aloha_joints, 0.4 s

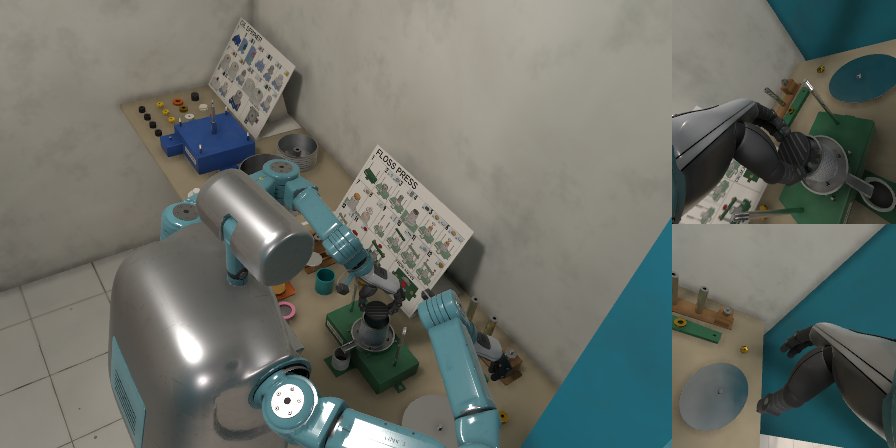R joints 124 63 -93 130 72 -101 92, 463 -294 278, -1 -2 -100, 87 -50 0, 80, tips 15 -1 124, 24 94 125, 7 94 125. L joints 92 24 -83 120 50 -81 66, 460 -8 167, 1 -1 -100, -87 50 -1, 51, tips 15 -10 124, 24 -77 125, 6 -76 125. Torso joints 235. Base. Camera -200 -653 1264, 45 58 -68, 84 -53 10
[1.608, 0.416, -1.456, 2.096, 0.872, -1.412, 1.160, 0.53, 0.015, -0.010, 0.124, 0.024, -0.077, 0.125, 0.006, -0.076, 0.125, 2.162, 1.102, -1.631, 2.273, 1.254, -1.756, 1.599, 0.84, 0.015, -0.001, 0.124, 0.024, 0.094, 0.125, 0.007, 0.094, 0.125, 0.235, 0.000, 0.000, 0.000]

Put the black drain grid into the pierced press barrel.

[1.567, 0.416, -1.484, 2.081, 0.817, -1.384, 1.160, 0.38, 0.015, -0.016, 0.124, 0.024, -0.074, 0.125, 0.006, -0.074, 0.125, 2.162, 1.102, -1.631, 2.273, 1.254, -1.756, 1.599, 0.84, 0.015, -0.002, 0.124, 0.024, 0.094, 0.125, 0.007, 0.094, 0.125, 0.235, 0.000, 0.000, 0.000]
